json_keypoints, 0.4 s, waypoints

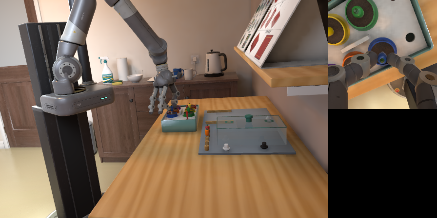R 347 345 103, 17 2 -99, 3 -100 -2, 13, tips 0 -20 176, 30 110 168, 0 17 178, -30 111 167. Base. Camera 1184 -564 422, -67 69 -26, 73 68 -9
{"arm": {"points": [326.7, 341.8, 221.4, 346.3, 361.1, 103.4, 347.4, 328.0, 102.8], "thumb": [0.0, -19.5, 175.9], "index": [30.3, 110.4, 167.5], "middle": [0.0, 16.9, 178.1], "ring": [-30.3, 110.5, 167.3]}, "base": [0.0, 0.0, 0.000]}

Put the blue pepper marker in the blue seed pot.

{"arm": {"points": [327.3, 342.2, 211.4, 346.7, 354.8, 93.2, 347.0, 334.8, 92.8], "thumb": [0.0, -16.9, 175.0], "index": [30.3, 110.0, 167.8], "middle": [0.0, 11.3, 176.3]}, "base": [0.0, 0.0, 0.001]}
